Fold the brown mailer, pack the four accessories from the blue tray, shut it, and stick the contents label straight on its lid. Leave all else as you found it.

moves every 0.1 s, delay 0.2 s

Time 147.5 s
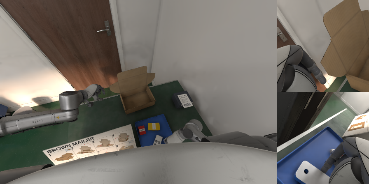C558 R555705270500600500412500453022t514525634i516579636m506547580r489543571e617624216 L442658340522597513477517404014t515471635i517428636m507453580r489456571e358586260 E491557

Rt501510498i502489498m500500498r500501498
Rt501518496i502483495m500500496r500500497
Rt501518496i502481495r500500497
Rt501517496m500500497r500500497
Rt501518496m500500497r500500497
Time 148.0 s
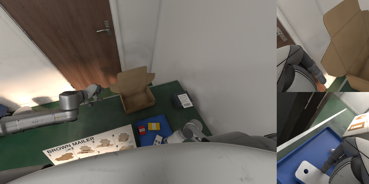C558 R555705270500600500411500453020t515526634i517577635m507547577r489543568e617624216 L442658340522597513477517404014t515471635i517428636m507453580r489456571e358586260 E491557

Rt501518496m500500497r500501497
Rt501518496m500500497r500501497
Rt501518496m500500497r500501497
Rt501517496i502482496m500500497r500501497
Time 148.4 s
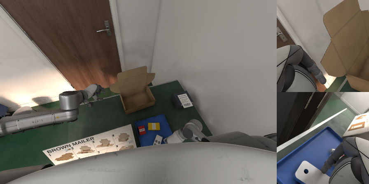C558 R555705270500600500412500453019t515526634i516577635m507547573r489544565e617624216 L442658340522597513477517404014t515471635i517428636m507453580r489456571e358586260 E491557

R501499499t501517496m500500497
R501489499500502500500t501517496m500501498r500501498e501498496
R501475499500504500500t501518496m500501498r500501499e503495491
R500463499500509500500t501518496m500502499r500501499e505491484
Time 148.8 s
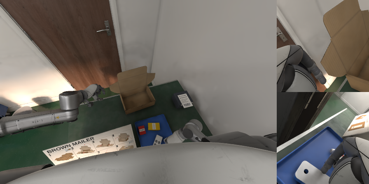C558 R555705270500600500411500454020t515526634i516576635m507547569r489545561e617624216 L442658340522597513477517404014t515471635i517428636m507453580r489456571e358586260 E491557

R499458501500515500500t501518496e503489480
R496461506500518500500t501518496e496494482
R491469513500519500500t501518495e489503487
R485480522500519500500t501518495e481514497
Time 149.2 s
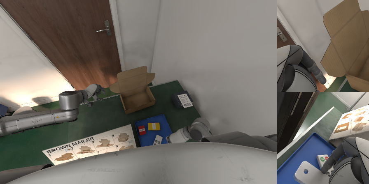C558 R555689271500600500405500469021t514526634i516576635m507549568r489546560e618620209 L442658340522597513477517404014t515471635i517428636m507453580r489456571e357586260 E491557

R480488530500519500500t501518495e474521505
R477493535500519500500t501518496e469525511
R475496536500519500500t501518496e465526513
R474497536501519500500t501518496e462526515
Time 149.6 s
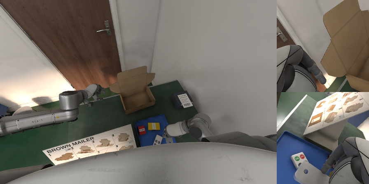C558 R548681282500600500400500497021t515526634i516576635m507549568r489546560e611625207 L442658340522597513477517404014t515471635i517428636m507453580r489456571e358586260 E491557

R475498537501519500500t501518495e460525516
R475498537501519500500t501518495e458523517
R475497537501519500500t501518495e457520518
R475497537501519500500t501518496e459516520
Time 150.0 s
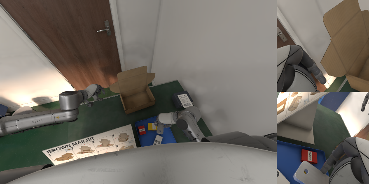C558 R537680298500600499403500526021t515526634i516576635m507549568r489546560e595636214 L442658339522597513477517404014t515471635i517428636m507453580r489456571e358586260 E491557

R475497538501519499500t501518496e473512526
R476498538501519499500t501518496e490508532
R478498539501519500500t501518495e498506536
R481499540501519500500t501518495e497504537
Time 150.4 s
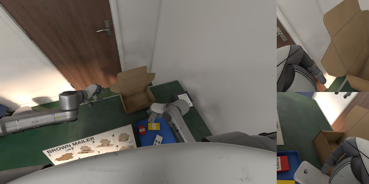C558 R526679315500600499415501552021t515526634i516576635m507549568r489546560e580643224 L442658339522597513477518404014t515471635i517428636m507453580r489456571e358586260 E491557

R484500541502519500500t501518495e492504536
R486500542502519500500t501518496e493502538
R486501542501519500500t501518496e491501539
R487501543501519500500t501518496e491499541
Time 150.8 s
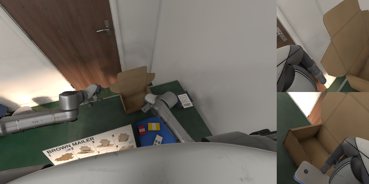C558 R518680333500600499433501574021t515526634i516576635m507549568r489546560e577645239 L442658339522597513477517404014t515471635i517428636m507453580r489456571e358586259 E491557

R488503542501519500500t501518495e494496543
R490512538501517499500t501518495e496494539
R493519532501514499500t501518495e490496528
R497513518502508500500t501518496e491499513
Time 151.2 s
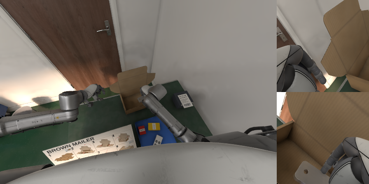C558 R512681351500600499457501590021t515526634i516576635m507549568r489546560e574645257 L442658339522597513477517404014t515471635i517428636m507453580r489456571e358586259 E491557

Rt501518496
Rt501518496
R502500498t501518495
R501503500t501518495
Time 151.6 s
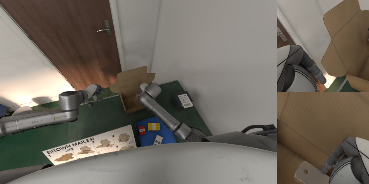C558 R511686358500600500466500594021t515526634i516576635m507549568r489546560e571644264 L442658339522597513477517404014t515471635i517428636m507453580r489456571e358586259 E491557

R501518501t501518495e506498506
R502533501t501518496e509497507
R503537500t501518496e503499503
R502533499t501518496e497500500
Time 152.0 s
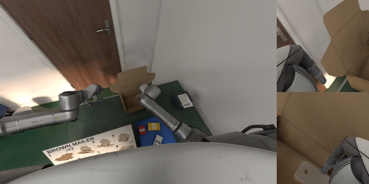C558 R511691358501600500466500594021t515526634i516576635m507549568r489546560e572644265 L442658339522597513477518404014t515471635i517428636m507453580r489456571e358586259 E491557

R501524498t501518495
R501515499t501514497i502487497
R501507499t500505499i500495499
Rt500499500i500501500
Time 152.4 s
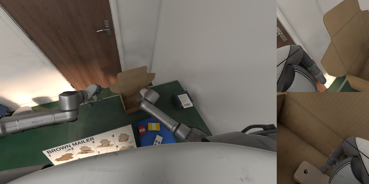C558 R511704358501600500466500594021t515526634i516576635m507549568r489546560e572644265 L442658339522597513477518404014t515471635i517428636m507453580r489456571e358586259 E491557

hold
Ri500501500
Rt500499500i500501500
Rt500498500i500504500
Rt499493500i500508500m500499503r500499503
Rt498489499i500512500m500498507r500499506
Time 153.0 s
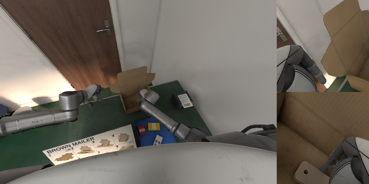C558 R511705359500600500466500594024t514523634i516578635m507549568r489546560e572644265 L442658339522597513477518404014t515471635i517428636m507453580r489456571e358586259 E491557

Rt498489499i500511500m500498508r500499506
Rt499494500i500509500m500499507r500499506
Rt500501500m500500505r500499505
Rr500499504
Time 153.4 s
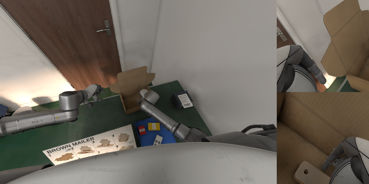C558 R511705359500600500466500594039t512512633i516589635m507547576r489545566e572644265 L442658339522597513477518404014t515471635i517428636m507453580r489456571e358586259 E491557

Rt500503500i500501500
Rm500500501
Ri500499501
Ri500497500
R501496499t499502500i500495500
R501478499t500509499i501487499m500500497r500500498
R501458499t501517498i502481498r500500497
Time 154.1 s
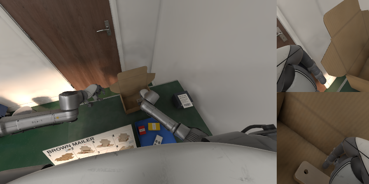C558 R511705359500600500466500594038t513515634i516591635m507547580r489544571e572644265 L442658339522597513477518404014t515471635i517428636m507453580r489456571e358586259 E491557

R502450494500501500500t501516498i502484498m500500496r500500497
R504452486499502500500t498491501i499509501m500500503r500500502
R507464472499505500500i498515502m500500502
R510478458500507500500m500500503
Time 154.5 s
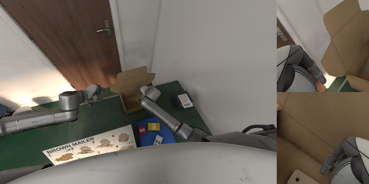C558 R511691357500600501466500594013t515530632i518571634m507547577r489544568e575643265 L442658339522597512477517404014t515471635i517428636m507453580r489456571e358586259 E491557

R512489451500508500500e505505457
R513495448499508499500e505503454
R514498448499508499500e504501451
R515499449499509500500i500501500e504498449
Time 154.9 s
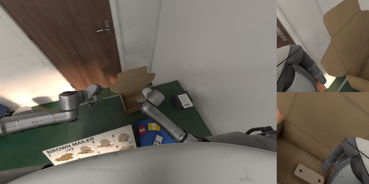C558 R514680342500600501475499597035t513515634i516586636m507547580r489544571e577645251 L442658339522597512477517404014t515471635i517428636m507453580r489456571e358586259 E491557

R518502450499509500500t499497500i500504500
R522505452500509499500t499496500i500505500
R525510453500508499500
R525515457500508500500
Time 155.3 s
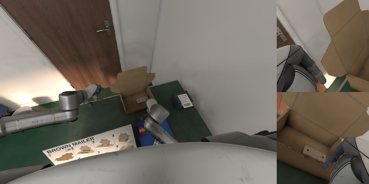C558 R521680320500600500488500599037t513514634i516588636m507547580r489544571e579644228 L442658339522597512477517404014t515471635i517428636m507453580r489456571e358586259 E491557

R519528469500506500500t500499500e509487466
R512537482500503500500
R506526491
R502509497
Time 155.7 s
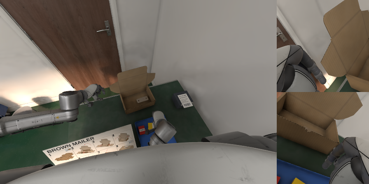C558 R530687304500600500499500600042t512511634i516591636m507547580r489544571e583638208 L442658340522597513477518404014t515471635i517428636m507453580r489456571e358586260 E491557

hold
hold
hold
hold
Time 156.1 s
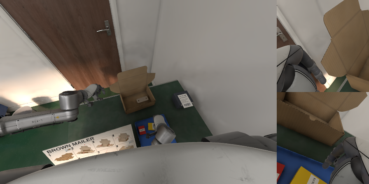C558 R531694301500600500499500600043t512510634i516591636m507547580r489544571e583637206 L442658340522597512477517404014t515471635i517428636m507453580r489456571e358586260 E491557

R502500499
hold
R502499499
hold
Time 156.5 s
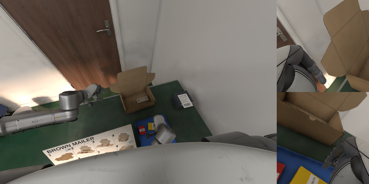C558 R531694301500600500499500600043t512510634i516591636m507547580r489544571e583637206 L442658340522597513477517404014t515471635i517428636m507453580r489456571e358586260 E491557

hold
hold
R499513499
R498526500
R499526500
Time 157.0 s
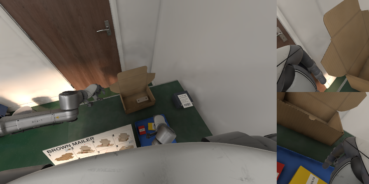C558 R531694301500600500499500600043t512510634i516591636m507547580r489544571e584637206 L442658340522597513477518404014t515471635i517428636m507453580r489456571e358586260 E491557

R501518500
R501509500500500500500
R501503499
hold
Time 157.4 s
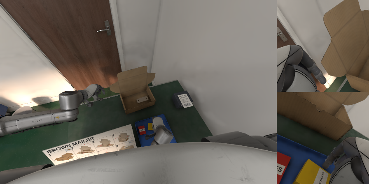C558 R531704301500600500499500600043t512510634i516591636m507547580r489544571e582638206 L442658340522597513477517404014t515471635i517428636m507453580r489456571e358586260 E491557

Ri500499500
Rt500503500i500495500
hold
Ri500495500
Rt500502500i500495500
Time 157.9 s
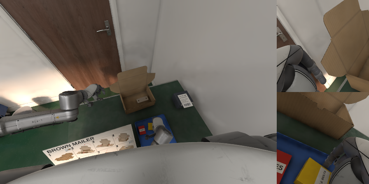C558 R531705301500600500499500600041t512511634i516590636m507547580r489544571e581638206 L442658340522597513477518404014t515471635i517428636m507453580r489456571e358586260 E491557

Rt500502500i500495500
Rt500502500i500495500
Rt500502500i500499500
Rt500502500
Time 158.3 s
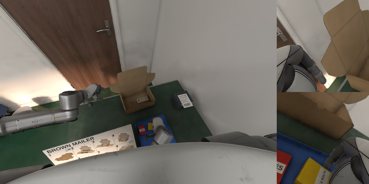C558 R531705301500600500499500600036t513514634i516585636m507547580r489544571e581638206 L442658340522597513477517404014t515471635i517428636m507453580r489456571e358586260 E491557

Rt500503500
Rt500503500
Rt500504500
Rt500499500
Rt500506499i501492499m500500499
Rt501513498i502485498m500500497r500500497
Rt501519497i502480496m500500496
Rt501518497r500500497
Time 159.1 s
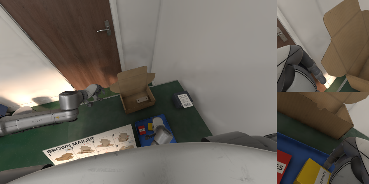C558 R531705301500600500499500600031t513517634i516583635m507547580r489544571e581638206 L442658340522597513477517404014t515471635i517428636m507453580r489456571e358586260 E491557

Rt501519497i502481496m500500497r500500497
Rt501519496m500500497r500500497
Rt501519496m500500497r500501497
Rt501519496m500500497r500501497
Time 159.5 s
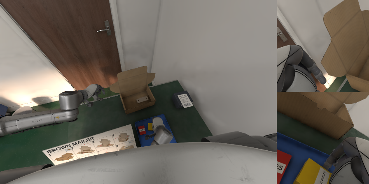C558 R531705301500600500499500600029t513519634i516581635m507547575r489544567e581638206 L442658340522597513477518404014t515471635i517428636m507453580r489456571e358586260 E491557

Rt501519497m500500497r500501497
Rt501519497m500500497r500501497
R501497499t501519497m500501497
R501487499t501519496r500501498e506499502
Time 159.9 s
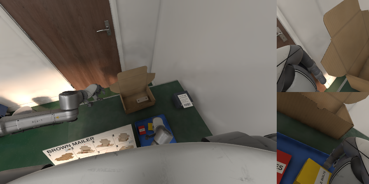C558 R531705301500600500499500600029t513519634i516581635m507547571r489545563e581638206 L442658340522597513477517404014t515471635i517428636m507453580r489456571e358586260 E491557

R501474500500499500500t501519496m500501498
R500461501500497500500t501519496m500501499
R498454503500495500500t501519497
R492457515500493500500t501519497
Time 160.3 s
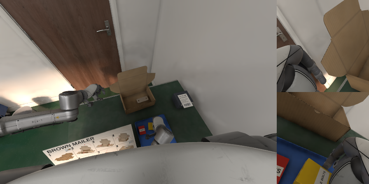C558 R531699301501600500499500600029t513519634i517581635m507548568r489546560e583637206 L442658340522597513477517404014t515471635i517428636m507453580r489456571e358586260 E491557

R484466529500492500500t502519497e498514542
R476479540499492500500t502519496e490517554
R471489544499493500500t502519496e483516556
R468495543500494500500t502519496e478513554
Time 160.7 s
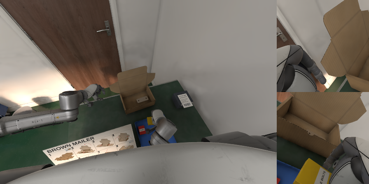C558 R527682308500600500489500599030t513519634i517581635m507549568r489546560e585640216 L442658340522597513477518404014t515471635i517428636m507453580r489456571e358586260 E491557

R465498539501494500500t502519497e479509552
R461499536501493501500t502519497e486503558
R460499535500493501500t502519497e487499560
R460500535500494501500t502519496e488495561
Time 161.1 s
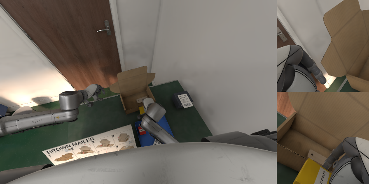C558 R513680326501600500479501598030t513519634i517581635m507549568r489546560e576646239 L442658339522597512477517404014t515471635i517428636m507453580r489456571e358586259 E491557

R460502534501494501500t502519496e485493556
R465511530501495501500t502519496e489490551
R472518523500496501500t502519497e489491538
R486513513500497501500t502519497e492495519
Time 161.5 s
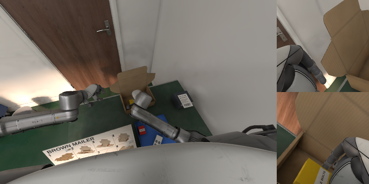C558 R495681342501600500470501595030t513519634i517581635m507549568r489546560e570644264 L442658339522597513477517404014t515471635i517428636m507453580r489456571e358586259 E491557

R496504503t502519497e497498505
R501500498501500501500t502519496
R502499498t502519496
R502502499t502519496
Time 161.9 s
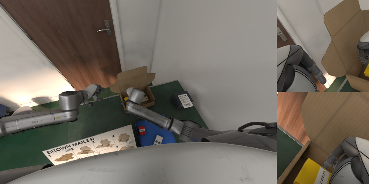C558 R487686349501600499466501594030t513519634i517581635m507549568r489546560e568641274 L442658339522597512477517404014t515471635i517428636m507453580r489456571e358586259 E491557

R501517500t502519497e502499503
R501533500t502519497e505497508
R502536500t502519497e502498506
R502531500t502519496e497500501
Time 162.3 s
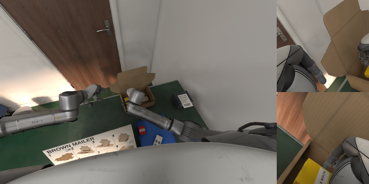C558 R487689349501600500466501594030t513519634i517581635m507549568r489546560e568641274 L442658339522597513477518404014t515471635i517428636m507453580r489456571e358586259 E491557

R501523499t502519496e495501499
R500514498t501514498i501486498e496501499
R501506499t500505500i500495500e498500500
Rt500499500i500501500e499499501
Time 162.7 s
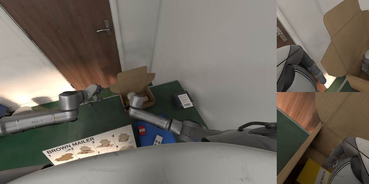C558 R487703349501600499466501594030t513519634i517581635m507549568r489546560e567641275 L442658339522597513477517404014t515471635i517428636m507453580r489456571e358586259 E491557

hold
Rt500499500
Ri500501500
Rt500498500i500503500
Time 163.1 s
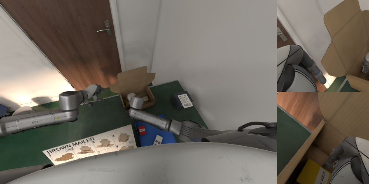C558 R487705349500600500466500594033t513517634i516583635m507549568r489546560e567641275 L442658339522597513477518404014t515471635i517428636m507453580r489456571e358586259 E491557

Rt499495500i500507500m500499504r500499503
Rt499493500i500508500m500499506r500499506
Rm500500506r500499506
Rm500500507r500499506
Rm500500506r500499505
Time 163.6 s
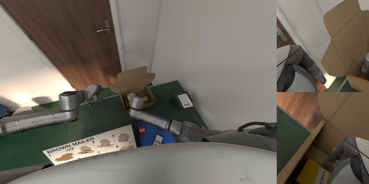C558 R487705349500600500466500594041t512512634i516590635m507548571r489545563e567641275 L442658339522597513477518404014t515471635i517428636m507453580r489456571e358586259 E491557

Rm500499504r500499504
Rm500499502
hold
Rm500500501
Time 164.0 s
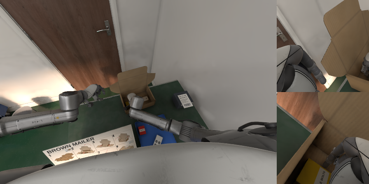C558 R487705349500600500466500594045t512509634i516592635m507547579r489544571e567641275 L442658339522597513477518404014t515471635i517428636m507453580r489456571e358586259 E491557

hold
R501496499
R501478499
R501459498
R503451494500500501500e511497506
R508453488499501502500
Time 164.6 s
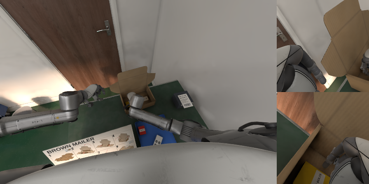C558 R487699349500600500466500594044t512509634i516592635m507547580r489544571e568641275 L442658339522597513477517404014t515471635i517428636m507453580r489456571e358586259 E491557

R516465476498502504500
R522478464498502506500
R526489458498502506500
R528495456498503507500e533501460
